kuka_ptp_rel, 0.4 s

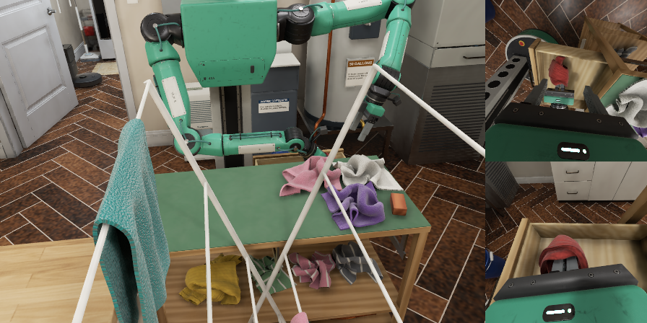R joints 31 -8 -86 81 43 -42 -21, 291 355 733, -9 76 -64, 98 18 7, 3. L joints 59 103 -90 129 -83 54 107, 306 429 875, 0 -35 -94, 100 -1 0, 74. Torso joints 650. Base. Camera 1498 -81 1531, -85 7 -53, 10 99 -4

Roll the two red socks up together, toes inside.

R: PTP_REL {A1 1.10, A2 -1.16, A3 -2.06, A4 -3.00, A5 6.48, A6 -0.06, A7 -5.23}
R: GRIP(0.0)
L: PTP_REL {A1 0.03, A2 0.07, A3 0.04, A4 0.07, A5 0.02, A6 0.04, A7 0.00}
